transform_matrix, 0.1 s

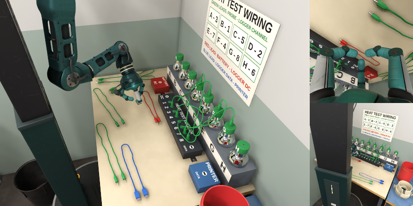R 286 -6 113, 16 -4 -99, 8 100 -3, 21, tips 0 -19 136, 16 9 137, -16 9 136. Base. Camera -55 -745 797, 39 65 -65, 86 -51 1
matrix: -0.984 0.083 0.155 0.286 0.077 0.996 -0.042 -0.006 -0.158 -0.029 -0.987 0.113; gripper: 0.021; thumb: 0.000 -0.019 0.136; index: 0.016 0.009 0.137; middle: -0.016 0.009 0.136
base: 0.000 0.000 0.000

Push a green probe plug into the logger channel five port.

matrix: -0.987 0.060 0.147 0.286 0.055 0.998 -0.041 -0.006 -0.149 -0.032 -0.988 0.112; thumb: 0.000 -0.019 0.137
